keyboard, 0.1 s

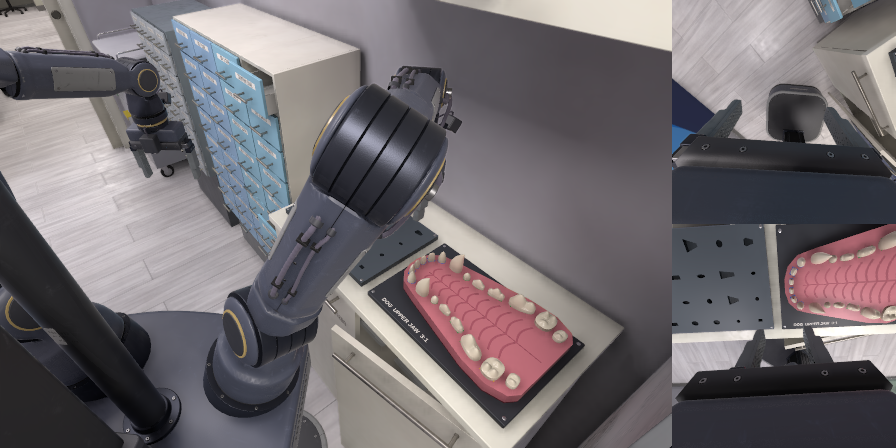R 115 468 570, 0 100 0, 62 0 -79, 50. L -406 499 761, 0 100 0, 99 0 -11, 110. Base. Camera 1454, -3 66 75, 100 4 0

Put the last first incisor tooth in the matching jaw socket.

esc
